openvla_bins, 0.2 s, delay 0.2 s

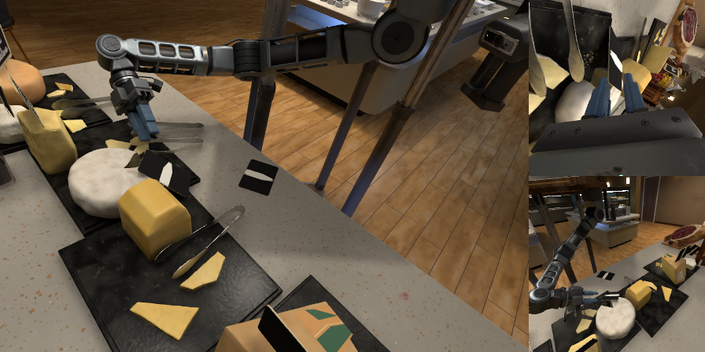R -285 -107 736, 43 90 -7, 76 -41 -50, 25. Camera 1435, 17 -72 -67

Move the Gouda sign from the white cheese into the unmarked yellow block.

129 137 131 130 128 129 68
